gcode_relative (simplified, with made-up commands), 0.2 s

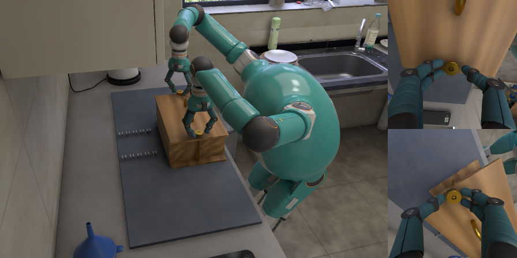R 403 -150 153, 0 2 -100, -87 49 1, 30, tips 0 -23 145, 12 24 147, -12 23 146. L 395 151 153, 0 0 -100, -100 -9 0, 34, tips 0 26 146, 12 -25 147, -12 -25 147. Base. Camera 658 1084 828, -21 -80 -57, -97 24 2

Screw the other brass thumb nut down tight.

T1 G91 G1 X-0.1 Y0.8 Z0.1 A-0.3 B-0.4 C23.4 S32.3
T1 M100 (thumb) 0.0 -1.2 0.0
T1 M100 (index) 0.0 1.2 0.1
T1 M100 (middle) 0.0 1.0 0.1
T2 G91 G1 X0.6 Y-0.8 Z-0.1 A0.1 B0.1 C23.4 S35.1
T2 M100 (thumb) 0.0 -0.5 -1.0
